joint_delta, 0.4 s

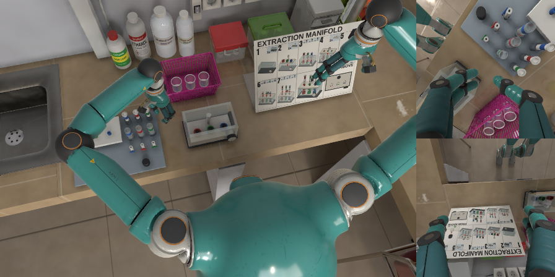R joints 131 94 -72 103 121 -116 -44, 386 -334 386, 0 1 -100, 0 100 1, 126, tips 0 -75 146, 12 74 147, -12 74 147. L joints 111 66 -84 96 -74 88 92, 501 204 151, -9 1 -100, 78 63 -6, 25, tips 0 22 145, 12 -21 146, -12 -21 146. Torso joints 434. Base. Camera -47 169 1156, 38 -10 -92, -23 -97 1

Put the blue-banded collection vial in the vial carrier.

R501499500500500499501500 L456614498495479484088501t500500500i500500500m500499500
